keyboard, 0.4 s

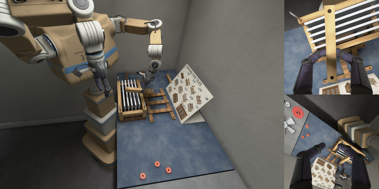R -159 371 424, 0 100 0, -65 0 76, 33, tips 0 -25 146, 0 24 146. L 10 606 713, -34 94 5, 12 -1 99, 19, tips 0 17 145, 0 -19 146. Base. Camera 821, 1 68 74, 100 -2 0

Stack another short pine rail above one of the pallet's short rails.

R> a1 s1 x1 L> a40 f1 s82 q13 x15
